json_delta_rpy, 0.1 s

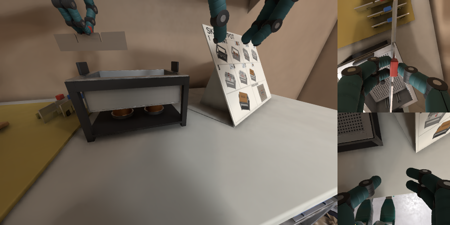R 375 -160 215, 20 0 -98, 0 -100 0, 40, tips 0 -29 145, 12 28 147, -12 28 147. L 588 130 254, 20 2 -98, 93 -32 19, 7, tips 0 12 145, 12 -12 146, -12 -12 147. Base. Camera 191 -17 178, 89 -17 -43, -19 -98 0

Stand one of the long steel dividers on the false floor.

{"left": {"position": {"x": -3.9, "y": -17.5, "z": 0.3}, "rotation": {"roll": 0.1, "pitch": 0.2, "yaw": 4.0}, "grip": 0.00}}
